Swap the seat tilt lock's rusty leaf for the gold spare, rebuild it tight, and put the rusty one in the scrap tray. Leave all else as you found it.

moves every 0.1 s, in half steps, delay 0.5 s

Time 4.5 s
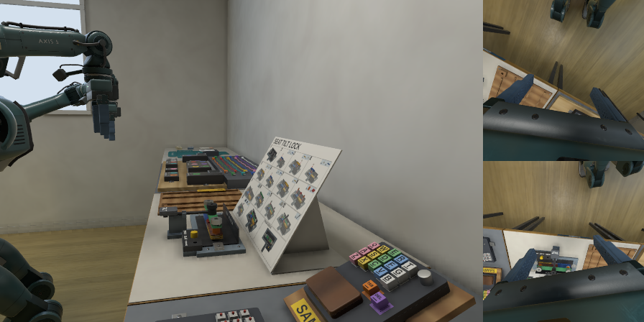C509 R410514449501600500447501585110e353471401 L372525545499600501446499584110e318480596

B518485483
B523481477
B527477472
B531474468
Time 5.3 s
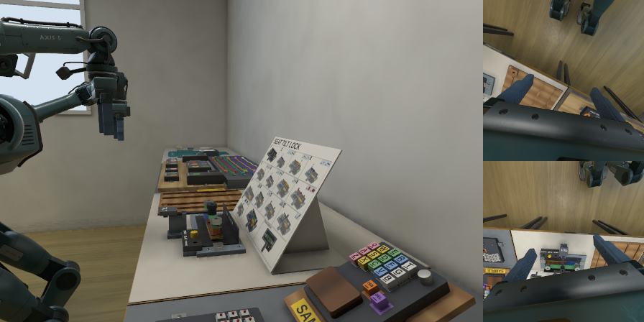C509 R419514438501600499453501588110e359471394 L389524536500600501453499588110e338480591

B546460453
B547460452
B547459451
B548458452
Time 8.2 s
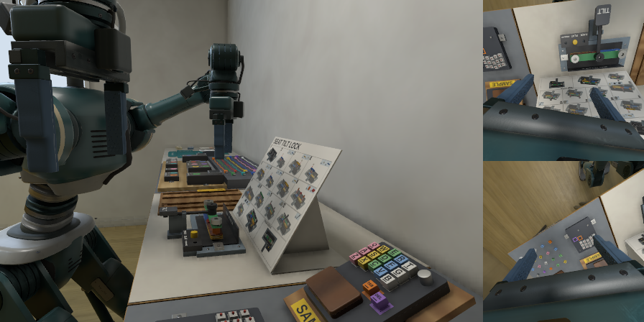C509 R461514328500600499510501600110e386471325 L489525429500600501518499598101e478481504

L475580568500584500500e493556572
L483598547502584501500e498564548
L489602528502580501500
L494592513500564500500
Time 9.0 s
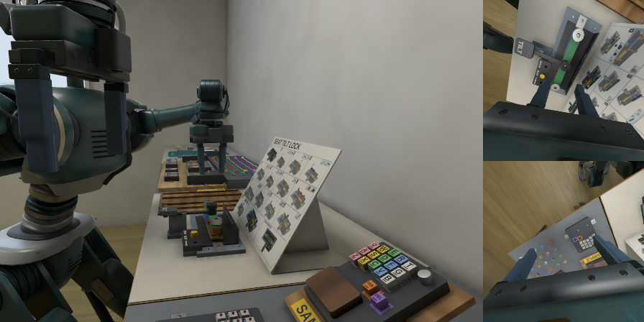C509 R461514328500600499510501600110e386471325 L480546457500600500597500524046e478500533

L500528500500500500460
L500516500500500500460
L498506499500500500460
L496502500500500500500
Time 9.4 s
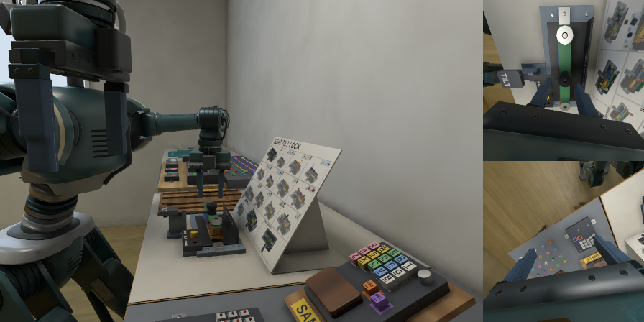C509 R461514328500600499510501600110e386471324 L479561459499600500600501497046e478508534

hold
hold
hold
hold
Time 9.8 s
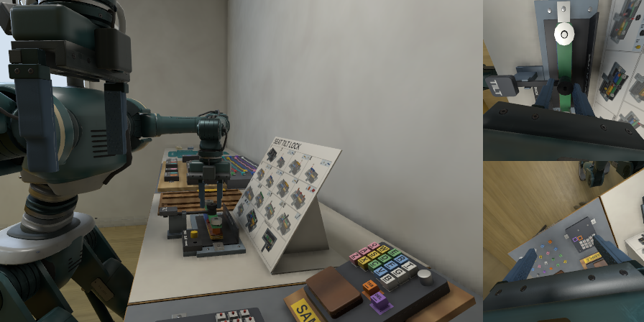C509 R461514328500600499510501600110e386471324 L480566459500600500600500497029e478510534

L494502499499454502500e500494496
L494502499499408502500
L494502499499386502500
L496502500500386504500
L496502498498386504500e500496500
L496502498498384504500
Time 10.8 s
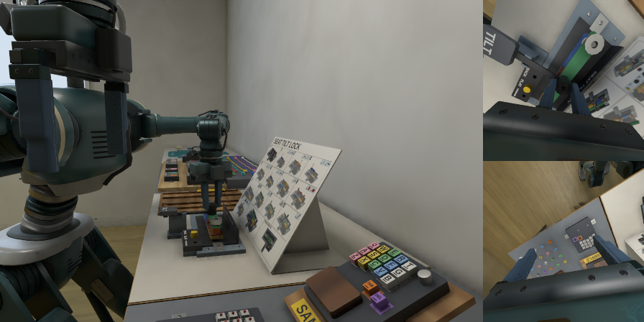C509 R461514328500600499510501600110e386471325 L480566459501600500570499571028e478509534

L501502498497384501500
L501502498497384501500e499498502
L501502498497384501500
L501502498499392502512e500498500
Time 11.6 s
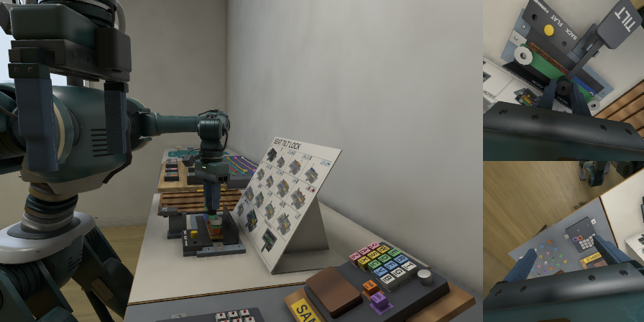C509 R461514328500600499510501600110e386471324 L480566459500600501423500564028e478509534

L500500500498544499500
L500500500500584500500
L500500500501606498500
L500500500501610498500
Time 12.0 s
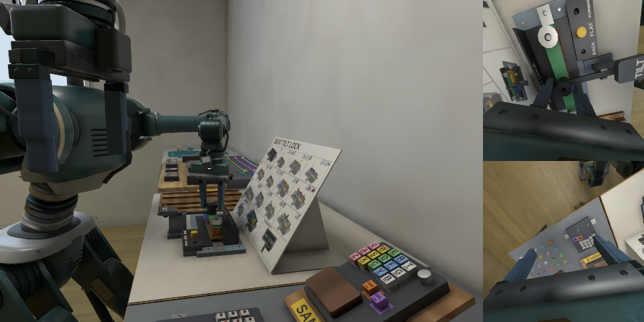C509 R461514328500600499510501600110e386470324 L480566458500600501404500527040e478509534

L500500500501610498500e500496500
L500500500500610500500
L500500500500612500500
L502500501501610498500
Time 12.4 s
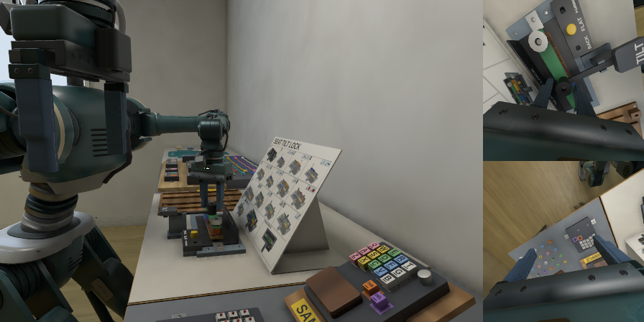C509 R461514328500600499510501600110e386470324 L480566458500600500422500563040e478509534

L502500501501610498500
L500500500501610498500
Re499500502 L498500499500610500500e501496498
L500500500500610500500
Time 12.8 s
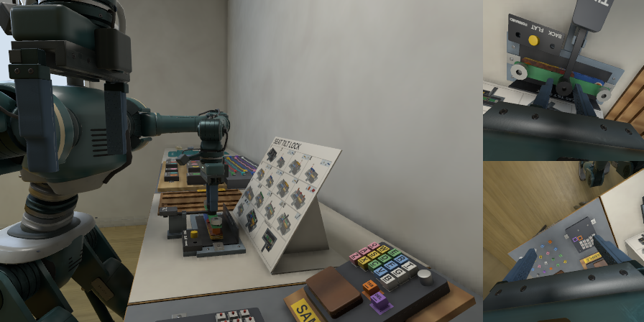C509 R461514328500600499510501600110e386470324 L480566458500600500491500600040e478509534

L500500500501610498500
L500500500501610498500
L500500500501610498500
L500500500501610498500
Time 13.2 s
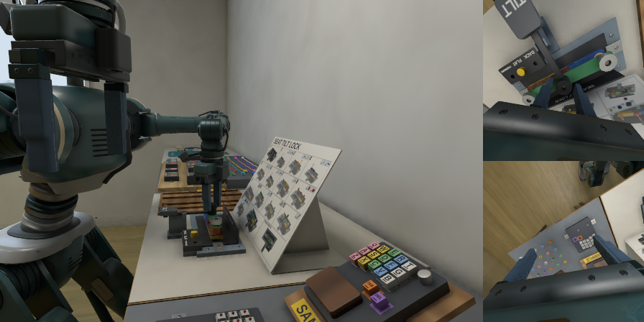C509 R461514328500600499510501600110e386470324 L480566458500600500565500576040e478510534

L500500500500612500500e499494502
L500500500500610500500
L500500500501610498500
L500500500501610498500
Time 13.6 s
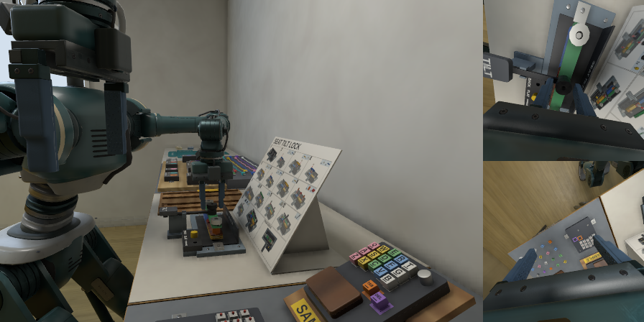C509 R461514328500600499510501600110e386470325 L480566458500600500600500507040e478510534

L500500500500610500500
L500500500500610500500
L500500500501610498500
L500500500501612498500e500496500
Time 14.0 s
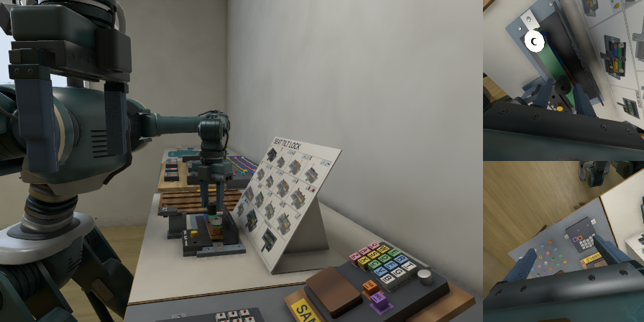C509 R461514328500600499510501600110e386471325 L480566458500600500575500433040e478510534

L500500500500612500500
L500500500500610500500
L500500500500610500500
L500500500499602497500
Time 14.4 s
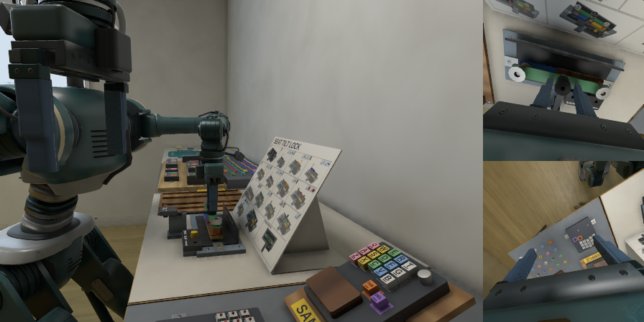C509 R461514328500600499510501600110e386470325 L480566458500600500505500400040e478511534

L500500500498566499500e499498502
L500500500500526500500
hold
hold
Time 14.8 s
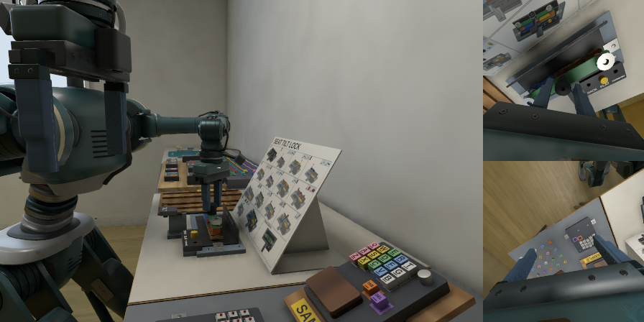C509 R461514328500600499510501600110e386471325 L480566458500600500431500427040e478511534

L509500504
L515500505
L517500493
L520500478
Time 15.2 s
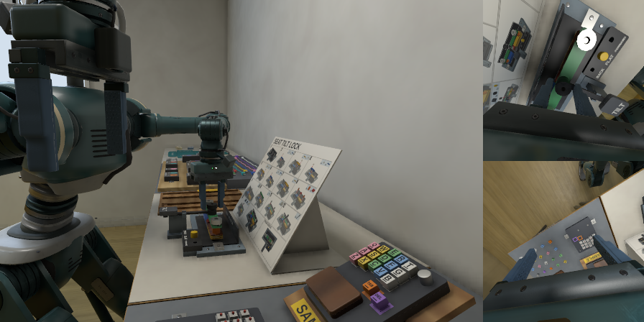C509 R461514328500600499510501600110e386470325 L480566458500600500409500459040e478510534

L528500480
L538500492
L540500509
L534500521
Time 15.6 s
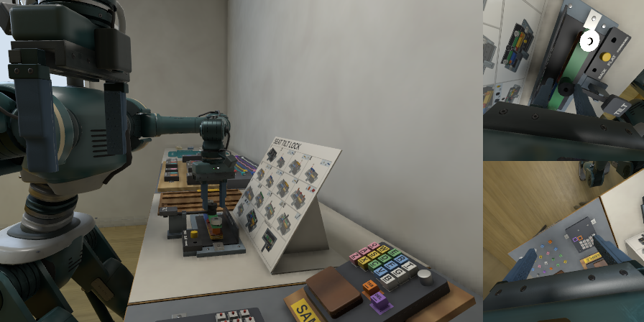C509 R461514328500600499510501600110e386470325 L482566459499600500409499459041e478510534

L519500529
L506500534
L492500539
L482500536
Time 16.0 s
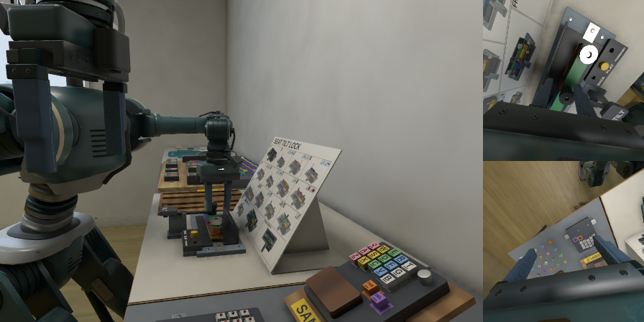C509 R461514328500600499510501600110e386470325 L487566455500600500409499459040e479511531

L476500531
L471500523
L464500509e495494511
L461500492e501492494
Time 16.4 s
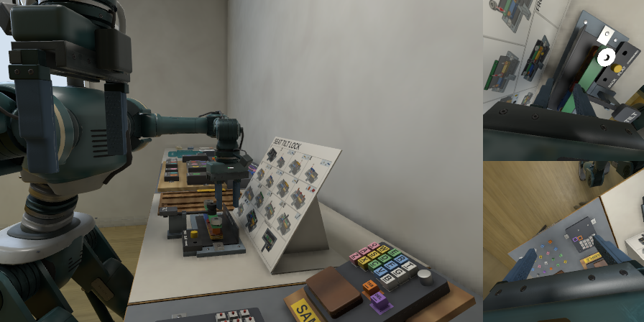C509 R461514328500600499510501600110e386470325 L491566461500600499409500459039e477511537

L467500477
L476500468
L493500461
L509500455
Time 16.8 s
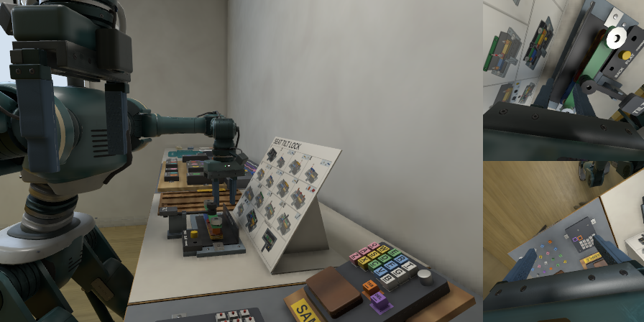C509 R461514328500600499510501600110e386470325 L487566467501600500409501459039e475510542

L519500461
L524500469
L529500481
L538500492
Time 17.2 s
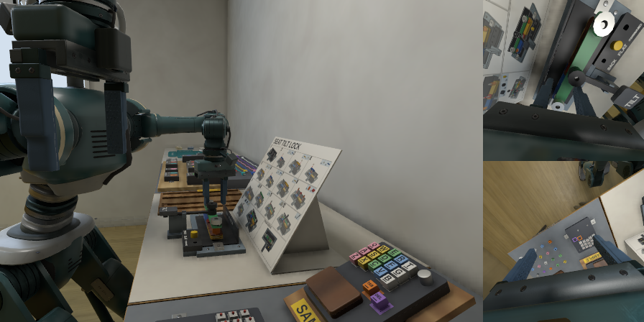C509 R460514329501600499510501600110e386471325 L480566464499600501408500460041e477510538

L541500507
L534500521
L519500529
L505500536
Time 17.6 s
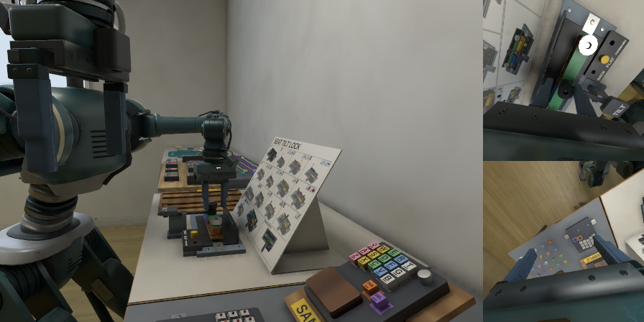C509 R460514328501600499510501600110e386471325 L483566456499600500409499460041e479510531

L491500536
L481500533
L477500529
L471500523
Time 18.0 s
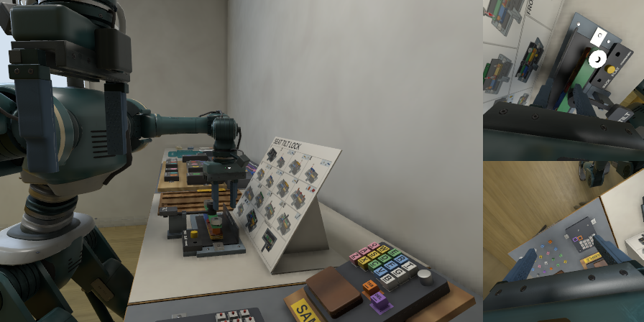C509 R461514328500600499510501600110e386471325 L491565458500600499409500459040e479510533

L464500509
L461500494
L466500479
L476500468e512492475
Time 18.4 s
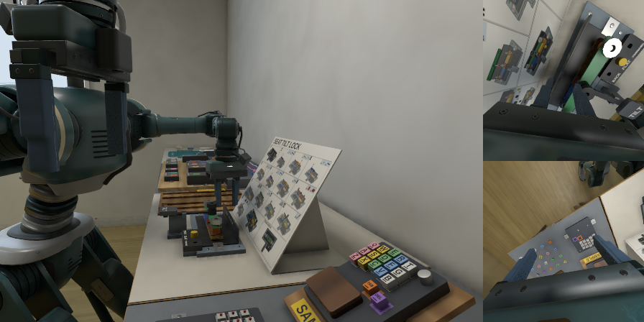C509 R461514328500600499510501600110e386471325 L490565464501600500409500459039e476510540

L493500461
L507500459
L505500471
L496500485498500499500
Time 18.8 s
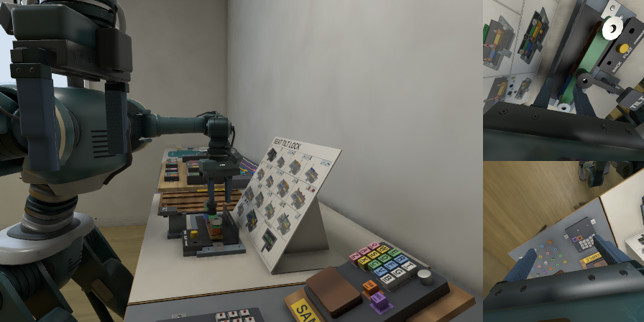C509 R461514329500600499510501600110e386471325 L483565466500600501409501459039e475510541

L493500492498514499500
L496500496498526499500
L498500499500520500500
hold
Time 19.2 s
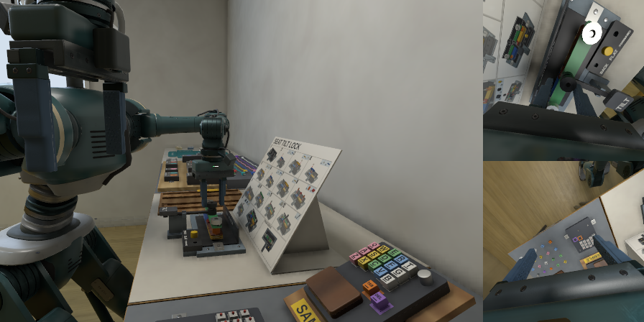C509 R460514328500600499510501600110e386471325 L481565460499600501408500460040e478510535

hold
L502500501501500498460
hold
L500500500500500500500
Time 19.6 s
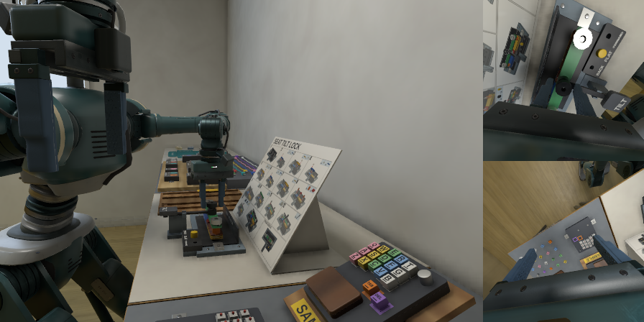C509 R461514328500600499510501600110e386471325 L480565458500600500404500470040e478510534

hold
hold
hold
L500500500500454500500
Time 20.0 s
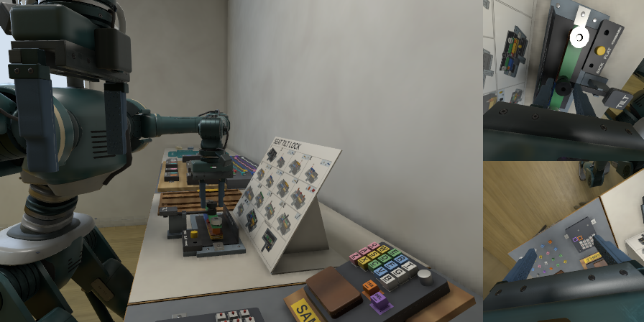C509 R461514328500600499510501600110e386471325 L480565458500600500404500472030e478510534

L500500500499410502500
L500500500499388502500e500498500
L500500500499388502500
L500500500499386502500
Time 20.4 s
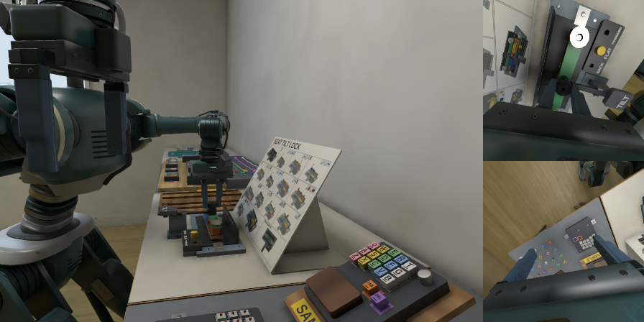C509 R461514328500600499510501600110e386471325 L480565458500600500404500471028e478510534

L500500500499386502500e499496502
L501500498497388501500
L499500497498388499500
L499500497499386502500
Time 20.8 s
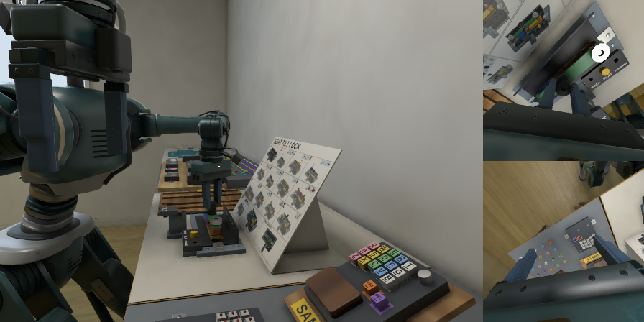C509 R461514328500600499510501600110e386470325 L480565458500600500447500415028e478510534

L499500497497388501500e499498502
L499500497497388501500
L499500497499386502500
Re499500502 L499500497500386500500e500494500
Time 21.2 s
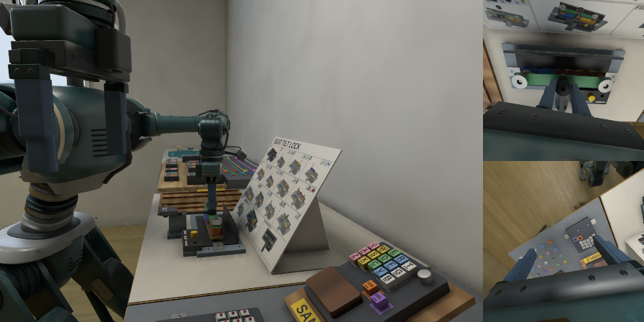C509 R461514328500600499510501600110e386470325 L480565459500600501525501403028e478509534

L500500496500386500500
L500500496497388501500
L502500496497388501500e499500502
L502500496497386501500
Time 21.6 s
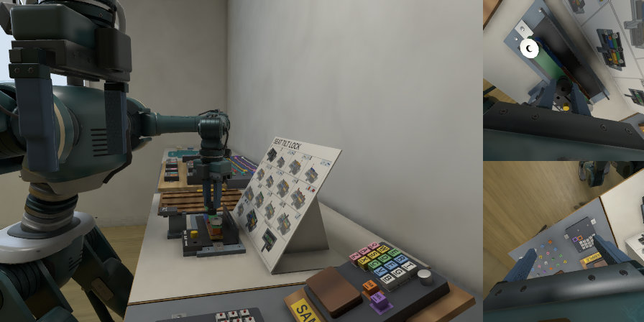C509 R461514328500600499510501600110e386470324 L480565459500600500588500452028e478509534

L502500496499386502500e500494500
L502500496497386501500
L502500496498388499500
L502500496498388499500
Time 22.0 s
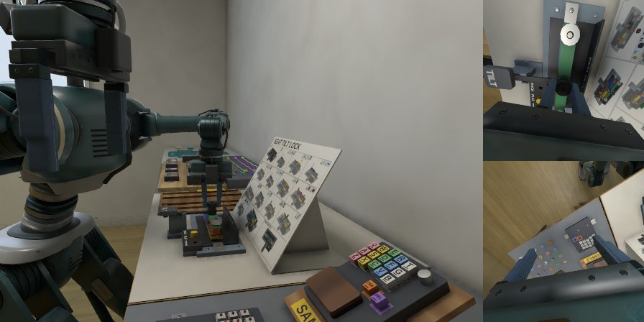C509 R461514328500600499510501600110e386470325 L480565459500600501595500531028e478509534

L501498498499386502500e500494500
L501498498497386501500
L503498499500388500500
L503498499500388500500e500496500
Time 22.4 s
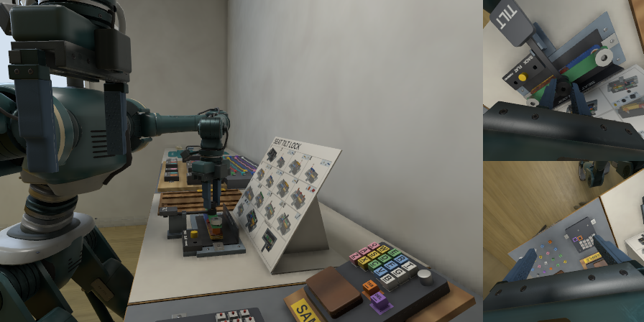C509 R461514328500600499510501600110e386470325 L480565459500600500542500591028e478508534

L501496498500386500500
L501496498498386499500
L501498498500394500500e500492500
L502500501500432500500
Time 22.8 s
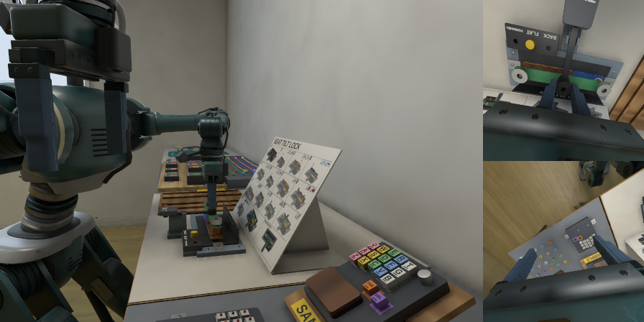C509 R461514328500600499510501600110e386470325 L480565458499600500453499589028e478507534

L500498500
hold
hold
L500490500
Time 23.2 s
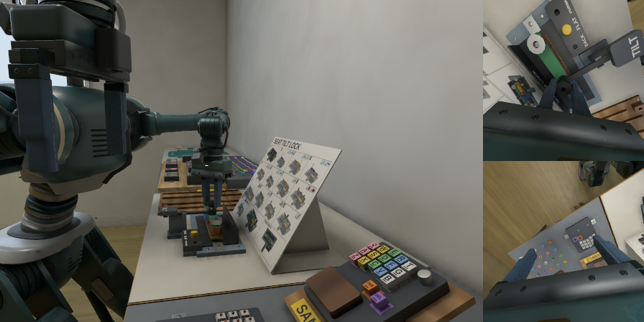C509 R461514328500600499510501600110e386470325 L480564458500600500407500537028e478506534

L503480495500506500500
L511472477500526500500
L519470456500550500500
L528478429500568500500
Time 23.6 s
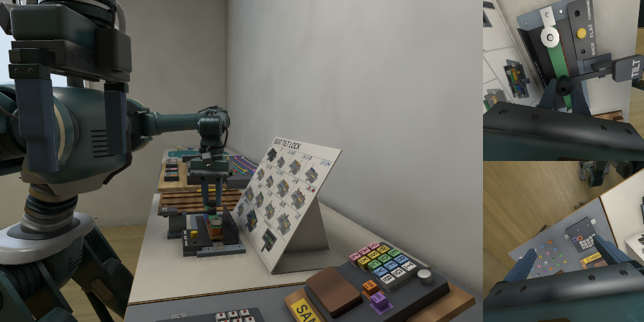C509 R461514328500600499510501600110e386470325 L480564458500600500404500527028e478506534

L536490409500576500500
L539500399500580500500
L540504397501582498500
L540518401499582497500
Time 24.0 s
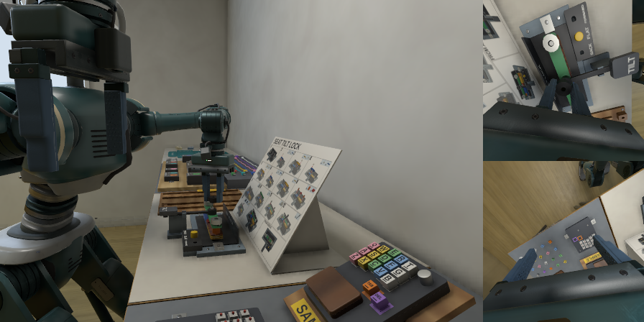C509 R461514328500600499510501600110e386470325 L482559454500600500410500544028e480504529

L537534407498582499500
L530562426498582499500e495530424
L523584444499580497500
L513592469499568497500
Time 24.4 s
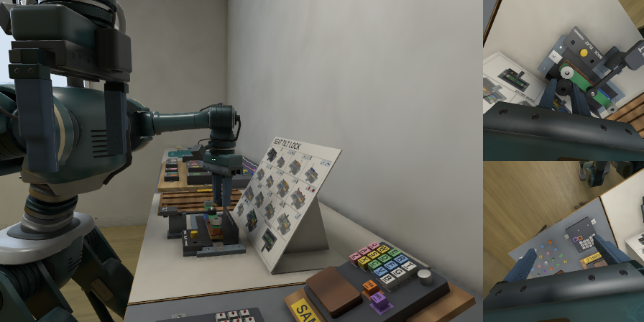C509 R461514328500600499510501600110e386470325 L490558434499600501448499585028e484505509

L505584485498554499500
L502564496500532500500
L500542500
L500524500500502500500
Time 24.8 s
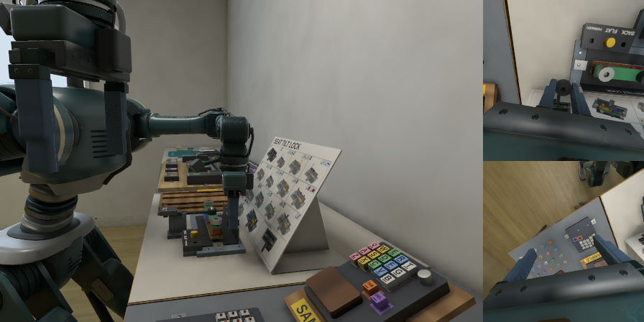C509 R461514328500600499510501600110e386470325 L496569417500600500504500600028e483511492

L500514500
hold
hold
L500506500500500500512
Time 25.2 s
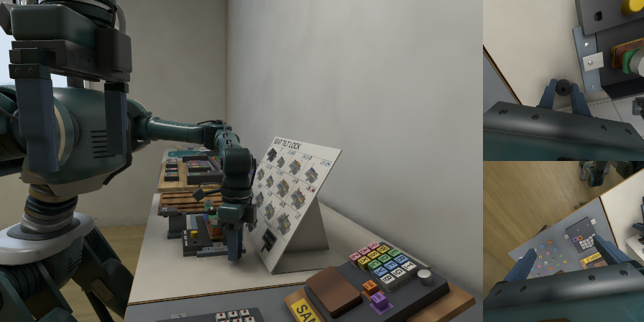C509 R461514328500600499510501600110e386470325 L497583415500600500530500596028e482519489

hold
hold
hold
L501500503
L501492503
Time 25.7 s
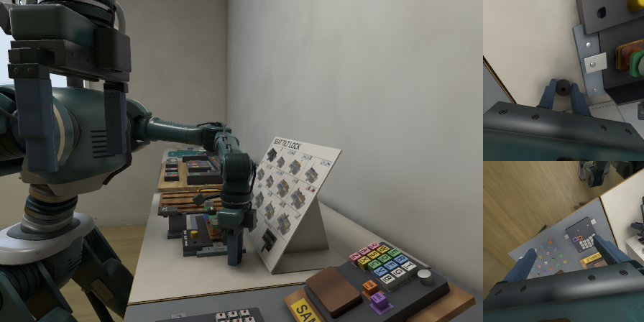C509 R461514328500600499510501600110e386470325 L497584415500600500530500595028e482520489

L501478503
L502458501500504500500
L499446502500514500500e504464506
L495440506500540500500
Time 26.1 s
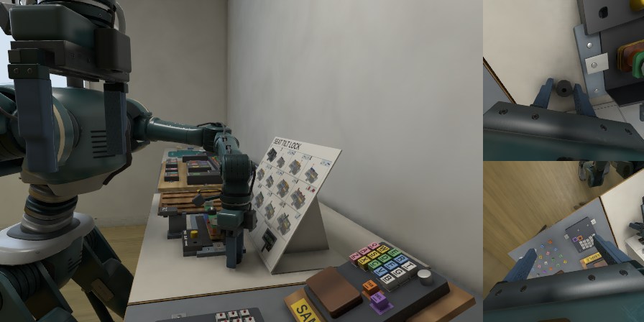C509 R461514328500600499510501600110e386470325 L497584415500600500530500595040e482520489

L492440512498564499494
L488444521498578499500
L480450531500582500500
L472458538500586500500
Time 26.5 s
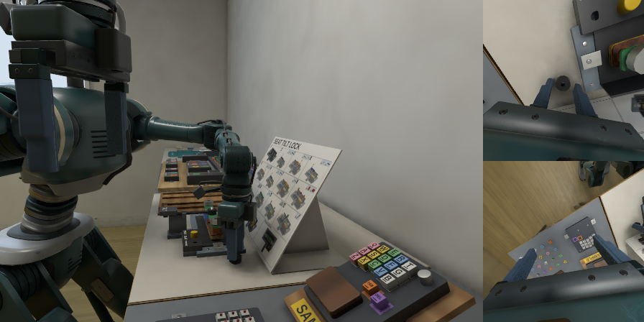C509 R461514328500600499510501600110e386470325 L497577416500600500534500594040e483516490

L470470543501586498500e503478548
L467480548501586498500
L464488551502584501500
L464492551500584500500
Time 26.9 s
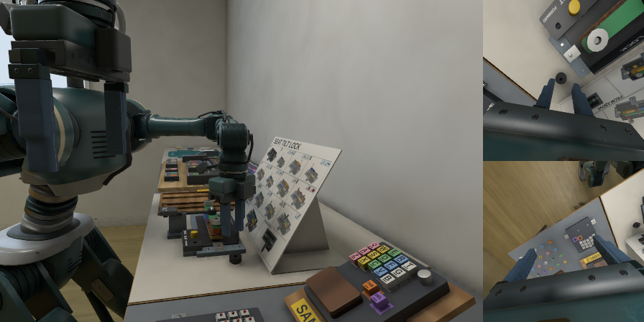C509 R461514328500600499510501600110e386470325 L494565420500600500576500564034e484510495

L465494552500584500500
L465494552500586500500
L464496551501586498500
L464498551501586498500e492498547
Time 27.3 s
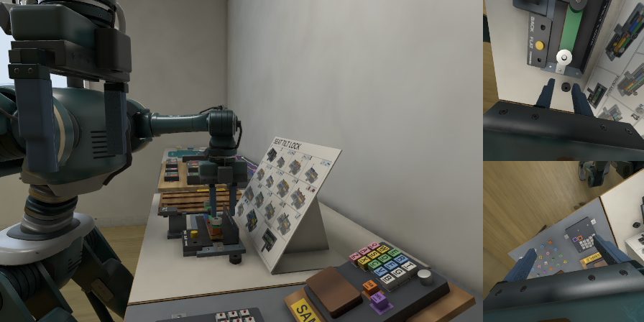C509 R461514328500600499510501600110e386471325 L487560430500600500600500508034e484507506

L464498551502586501500e490494547
L464500551502584501500
L464506551501580498500
L470516543500564500500
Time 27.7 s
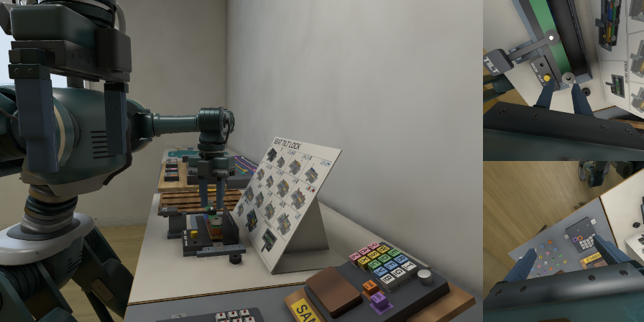C509 R461514328500600499510501600110e386471325 L480559441500600499586499448034e483508517

L478528531500542500500
L488536516502522501500
L496538504
L500536500
